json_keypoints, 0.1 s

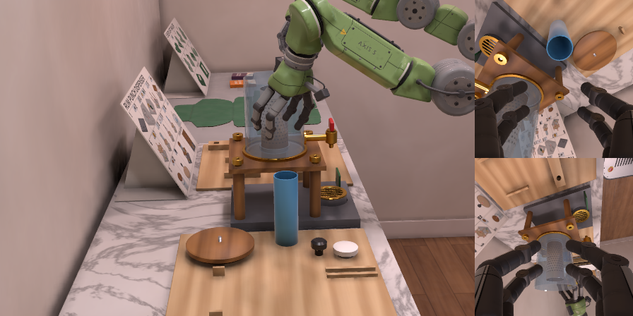R 639 -197 339, 9 57 -81, -99 15 0, 31, tips 19 -24 146, 18 23 146, -18 24 146, -18 -24 147. L 645 194 274, 29 -23 -93, 61 79 0, 69, tips 19 42 147, 18 -42 147, -18 -42 147, -18 42 147. Base. Camera 483 1518 697, 18 -92 -35, -98 -17 -4
{"right": {"points": [627.7, -265.3, 436.9, 663.9, -200.6, 339.2, 613.3, -192.7, 339.1], "thumb": [18.5, -23.7, 146.3], "index": [18.4, 23.4, 146.2], "middle": [-18.4, 23.8, 146.5], "ring": [-18.4, -23.8, 146.5]}, "left": {"points": [609.7, 221.8, 385.0, 672.2, 229.1, 273.7, 617.8, 159.0, 273.8], "thumb": [18.8, 42.3, 146.8], "index": [18.4, -42.4, 146.8], "middle": [-18.4, -41.5, 146.7], "ring": [-18.4, 41.7, 146.9]}, "base": [0.0, 0.0, 0.000]}

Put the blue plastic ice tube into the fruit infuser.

{"right": {"points": [627.6, -265.0, 437.0, 663.9, -200.3, 339.2, 613.1, -192.4, 339.1], "thumb": [18.5, -23.6, 146.1], "index": [18.4, 23.7, 146.0], "middle": [-18.4, 23.0, 146.4], "ring": [-18.4, -23.0, 146.5]}, "left": {"points": [605.8, 231.9, 354.0, 668.9, 240.6, 243.1, 616.5, 169.4, 242.9], "thumb": [18.8, 42.1, 146.0], "index": [18.4, -42.2, 146.7], "middle": [-18.4, -42.0, 147.1], "ring": [-18.4, 42.0, 146.9]}, "base": [-0.1, 0.0, 0.000]}
